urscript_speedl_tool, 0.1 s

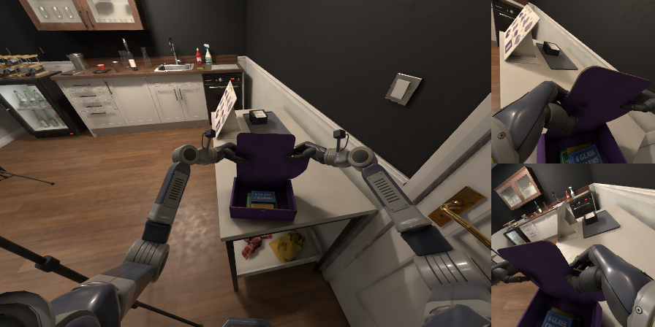R 171 397 507, -87 49 6, 6 -1 100, 0, tips 17 41 124, 22 53 125, 4 53 124, -12 52 122, -27 50 109. L 1 411 514, 86 50 -5, -5 -2 -100, 5, tips 15 -37 123, 21 -57 124, 4 -57 124, -12 -58 121, -27 -57 110. Base. Head 3 40. Camera 593, 0 65 76, 100 0 0

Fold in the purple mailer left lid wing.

speedl(in_tool([-0.031, -0.019, 0.025, 0.00, 0.00, 0.00]), a=5) # right
rq_move(255) # right
set_thumb([0.000, 0.000, 0.000]) # right
set_index([0.000, 0.000, 0.000]) # right
set_middle([0.000, 0.000, 0.000]) # right
set_ring([0.000, 0.000, 0.000]) # right
set_little([0.000, 0.000, 0.000]) # right
speedl(in_tool([0.000, 0.000, 0.000, 0.00, 0.00, 0.00]), a=5) # left
rq_move(255) # left
set_thumb([0.000, -0.011, -0.011]) # left
set_index([-0.001, 0.011, -0.010]) # left
set_middle([0.000, 0.000, 0.000]) # left
set_ring([0.000, 0.000, 0.000]) # left
set_little([0.000, 0.000, 0.000]) # left
set_base([0.000, 0.000, 0.00])
set_head([0.00, 0.00])
